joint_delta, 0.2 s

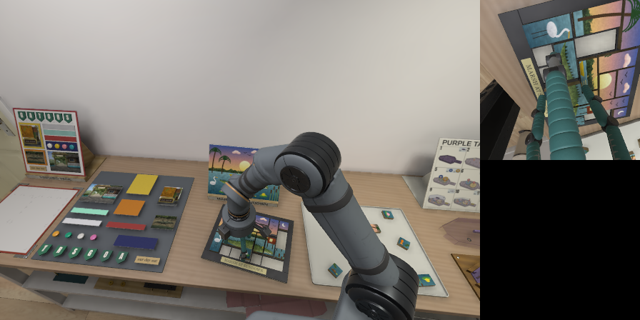R joints 30 -88 37 112 -9 36 -62, 380 221 44, 0 0 -100, 93 36 0, 84. Torso joints 776. Base. Camera 23 178 777, 73 8 -67, 11 -99 0

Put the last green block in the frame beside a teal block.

R501500500501498499504496 B500500500
